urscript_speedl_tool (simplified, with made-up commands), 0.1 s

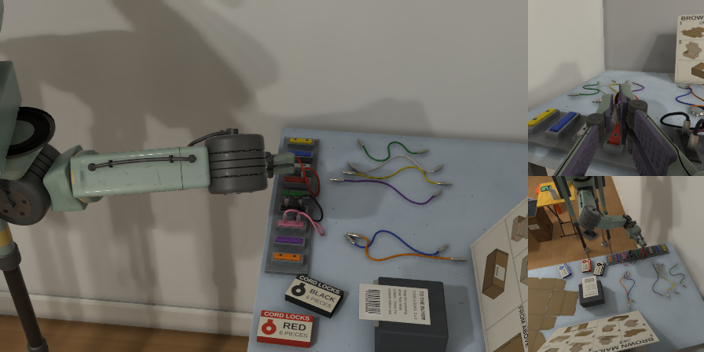R 46 944 1182, 99 0 15, 15 0 -99, 7. Base. Camera 1015, 0 64 77, 100 0 0

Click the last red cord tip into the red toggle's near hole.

speedl(in_tool([-0.006, 0.004, -0.007, 0.00, 0.00, 0.00]), a=5)
rq_move(255)
set_base([0.000, 0.000, 0.00])
